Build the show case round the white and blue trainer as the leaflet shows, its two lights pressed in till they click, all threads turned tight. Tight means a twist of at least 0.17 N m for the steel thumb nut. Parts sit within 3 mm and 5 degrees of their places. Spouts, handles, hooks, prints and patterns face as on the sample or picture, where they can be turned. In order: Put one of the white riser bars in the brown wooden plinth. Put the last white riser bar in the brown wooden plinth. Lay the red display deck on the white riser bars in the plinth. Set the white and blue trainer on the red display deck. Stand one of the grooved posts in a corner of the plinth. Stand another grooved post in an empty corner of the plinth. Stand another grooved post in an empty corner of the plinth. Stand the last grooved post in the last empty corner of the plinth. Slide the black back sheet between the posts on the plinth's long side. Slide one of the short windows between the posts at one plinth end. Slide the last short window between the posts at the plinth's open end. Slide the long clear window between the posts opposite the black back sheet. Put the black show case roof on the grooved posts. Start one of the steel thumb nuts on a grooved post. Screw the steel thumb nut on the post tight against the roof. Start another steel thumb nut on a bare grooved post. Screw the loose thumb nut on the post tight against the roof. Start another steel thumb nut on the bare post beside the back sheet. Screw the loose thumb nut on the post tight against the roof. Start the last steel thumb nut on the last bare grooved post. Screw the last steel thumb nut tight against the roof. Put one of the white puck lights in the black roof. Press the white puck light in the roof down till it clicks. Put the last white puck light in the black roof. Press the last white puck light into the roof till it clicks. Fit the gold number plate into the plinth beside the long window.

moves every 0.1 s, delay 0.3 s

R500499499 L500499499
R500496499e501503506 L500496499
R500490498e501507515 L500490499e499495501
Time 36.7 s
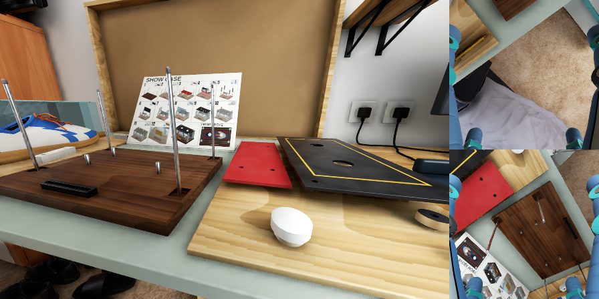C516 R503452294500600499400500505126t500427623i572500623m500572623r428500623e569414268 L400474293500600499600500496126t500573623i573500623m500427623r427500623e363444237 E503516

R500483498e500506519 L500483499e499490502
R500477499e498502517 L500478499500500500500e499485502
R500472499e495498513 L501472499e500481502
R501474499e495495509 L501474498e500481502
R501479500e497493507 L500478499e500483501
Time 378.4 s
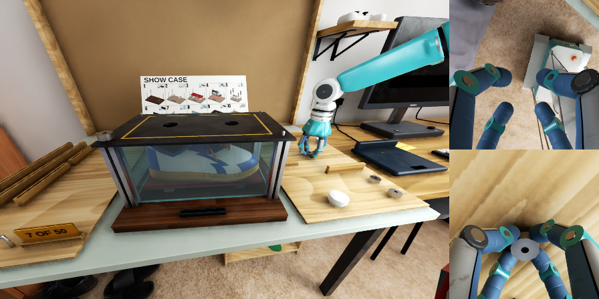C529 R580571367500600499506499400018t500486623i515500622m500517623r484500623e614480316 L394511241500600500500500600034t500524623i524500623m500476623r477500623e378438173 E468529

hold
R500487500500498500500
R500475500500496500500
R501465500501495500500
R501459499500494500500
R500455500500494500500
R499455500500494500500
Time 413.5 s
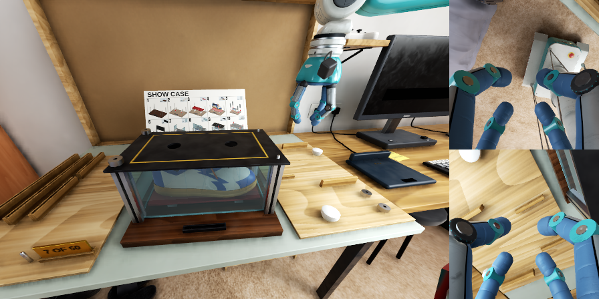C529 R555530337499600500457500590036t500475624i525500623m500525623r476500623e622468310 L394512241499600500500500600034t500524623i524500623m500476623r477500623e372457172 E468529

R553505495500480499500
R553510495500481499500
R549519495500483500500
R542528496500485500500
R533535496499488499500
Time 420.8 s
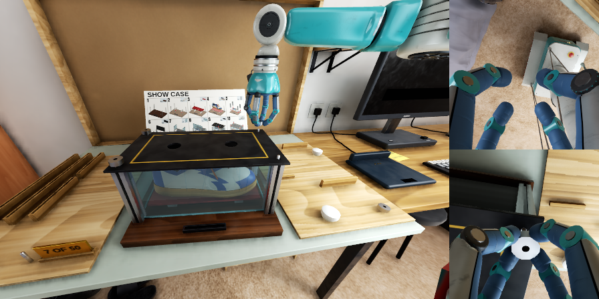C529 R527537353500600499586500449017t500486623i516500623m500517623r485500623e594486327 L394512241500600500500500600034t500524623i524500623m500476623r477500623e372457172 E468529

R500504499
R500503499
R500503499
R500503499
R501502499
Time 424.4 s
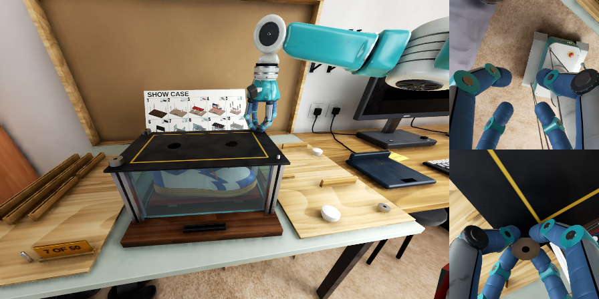C529 R527540353499600499476501597017t500486623i515500622m500517622r485500623e593498325 L394512241500600500500500600034t500524623i524500623m500476623r477500623e372457172 E468529

R502500499500555500500e501502499
R502500499499553500500
R501500499499540499500
R501500499500529499500t500514492i478500487m501479488r521500487
R501500499500535499500t500505498i492500497m500492497r508500497
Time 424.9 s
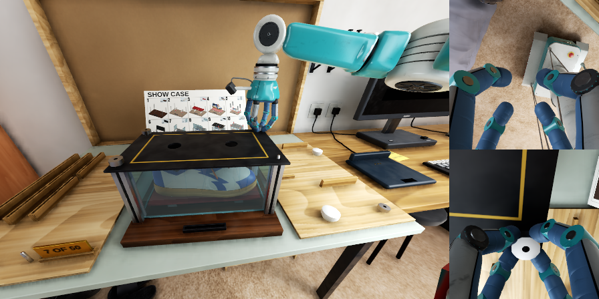C529 R527541353499600500566501575017t500486623i516500623m500517622r485500622e593499325 L393512241500600500500500600034t500524623i524500623m500476623r477500623e372457172 E468529

R501500499500543500500t500499500i501500500m500501500r499500500
R501500499500530500500t500498500i502500500m500502500r498500500
R501500499499511499500t500497500i503500500m500503500r497500500
R501500499t500496500i503500500m500503500r496500500
R501499499500500500500t500494500i505500500m500505500r495500500
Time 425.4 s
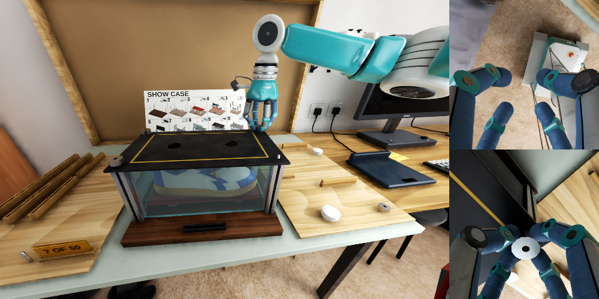C529 R527540353500600499598501519019t500485623i517500623m500518623r484500623e591502324 L394512241500600500500500600034t500524623i524500623m500476623r477500623e372457172 E468529

Rm500502500
Ri502500500
R500498500501498500500
R500497500501492500500
R500497500500484500500
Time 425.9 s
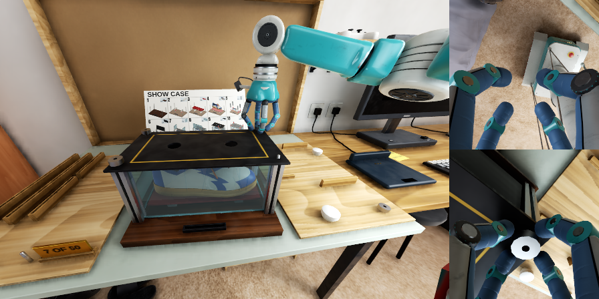C529 R527541353500600499600500501031t500478623i523500623m500523623r479500623e591502324 L394512241500600500500500600034t500524623i524500623m500476623r477500623e372457172 E468529

R500498500500478501500
R500498500500473501500
R500498499500462500500
R500498500500452500500
R501499500500448500500
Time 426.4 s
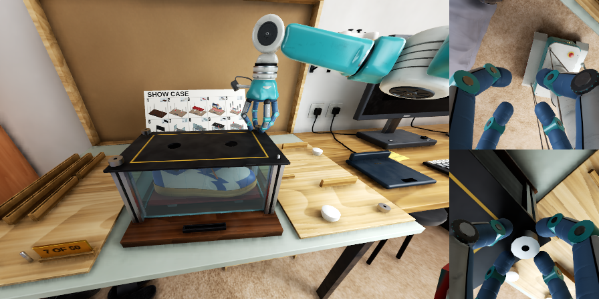C529 R527540353500600499597501522032t500477623i523500623m500522623r478500623e591501324 L394512241500600500500500600034t500524623i524500623m500476623r477500623e372457172 E468529

R501499499500448501500
R500498499500448501500
R500498500501448501500
R500499499500448500500
R500499499500447500500
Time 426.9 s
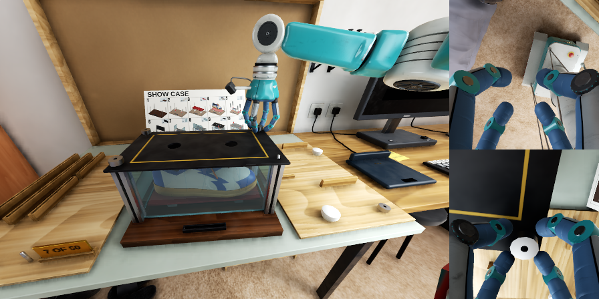C529 R527540353500600499546501589032t500477623i523500623m500522623r478500623e592498325 L394512241500600500500500600034t500524623i524500623m500476623r477500623e372457172 E468529

R500498500500447500500
R501498500500447500500
R501499499500448501500
R500499499500448501500
R500498500501448500500
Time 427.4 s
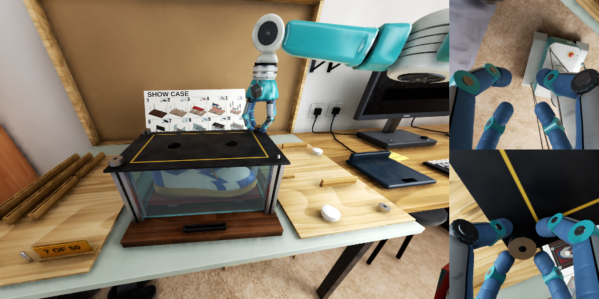C529 R527540353500600499450501587032t500477623i523500623m500522623r478500623e593495326 L394512241500600500500500600034t500524623i524500623m500476623r477500623e372457172 E468529

R500498500501447500500
R500499499500448500500
R501499499500447500500
R501499500500447501500
R500498499500448501500
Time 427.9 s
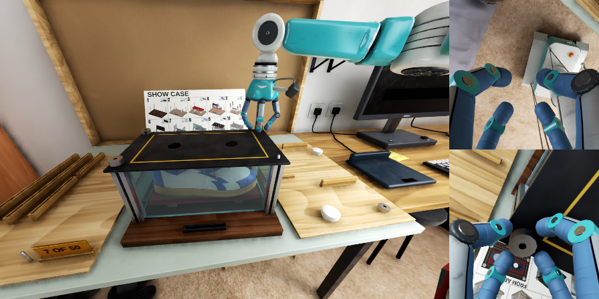C529 R527540353500600499400500506032t500477623i523500623m500522623r478500623e593492326 L394512241500600500500500600034t500524623i524500623m500476623r477500623e372457172 E468529

R500498499500448500500
R500499499500447500500
R500499500500447500500
R500498500501448500500
R501498499501447501500
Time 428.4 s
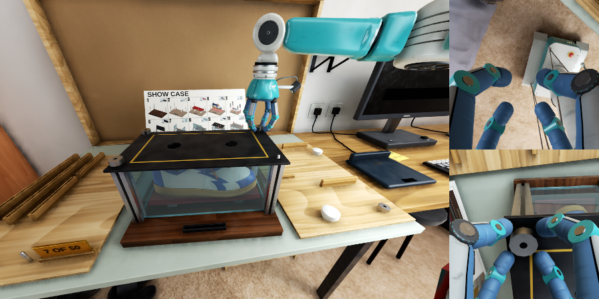C529 R527540353500600499441499419032t500477623i523500623m500522623r478500623e594490326 L394512241500600500500500600034t500524623i524500623m500476623r477500623e372457172 E468529

R501499499500447501500t500506500i495500500m500496500r505500500
R500499499500448500500
R500499500500453500500t500506500i495500500m500496500r505500500
R500499500500471500500t500506500m500496500r505500500
Rt500506500i500500499m500501500r505500500
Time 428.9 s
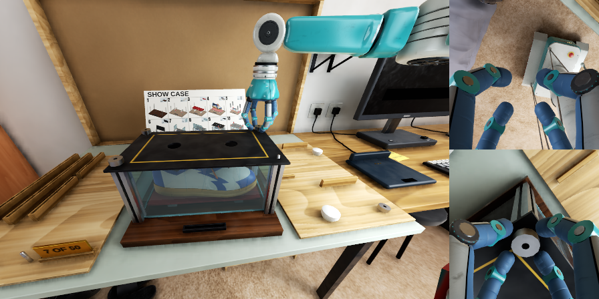C529 R527540353500600499536499407030t500478624i522500623m500522623r479500623e594488327 L394512241500600500500500600034t500524623i524500623m500476623r477500623e372457172 E468529

R500498499t500501500i501500500m500501500r505500500
Rt500506496i491500496m500491496r507500496
R501499499500498500500t500512493i482500492m500482492r516500491
R501499499500488500500t500514493i481500491m500481491r517500490
R501498499500484500500t500515492i480500490m500480490r519500489
